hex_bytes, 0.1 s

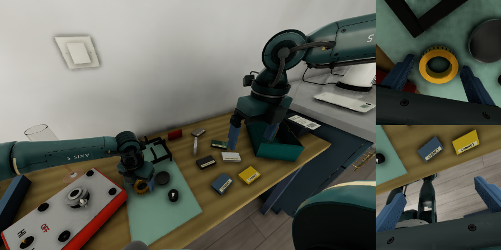R 169 233 269, 0 100 0, 94 0 33, 110. L -176 473 284, 0 100 0, 96 0 -27, 75. Base. Camera 492, 0 57 82, 100 0 0

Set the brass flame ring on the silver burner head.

800800800800800800000805803800800800800AF9800800800
